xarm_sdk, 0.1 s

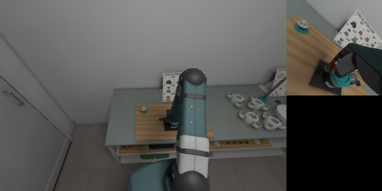R 514 -140 876, 0 0 -100, 95 -32 0, 10, tips 15 30 124, 15 65 125, 7 44 65. Camera 18 158 1739, 67 -12 -73, -18 -98 0
arm.set_servo_cartesian([514.5, -139.6, 875.5, 179.9, 0.1, 71.3])
arm.set_gripper_position(85)
arm.move_thumb(15.0, 29.8, 124.3)
arm.move_index(15.1, 65.1, 125.1)
arm.move_middle(6.6, 43.7, 65.4)

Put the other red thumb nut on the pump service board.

arm.set_servo_cartesian([514.5, -139.6, 876.9, 179.9, 0.2, 71.2])
arm.set_gripper_position(0)
arm.move_thumb(15.3, 39.4, 121.3)
arm.move_index(16.3, 56.4, 122.2)
arm.move_middle(6.6, 43.7, 64.4)
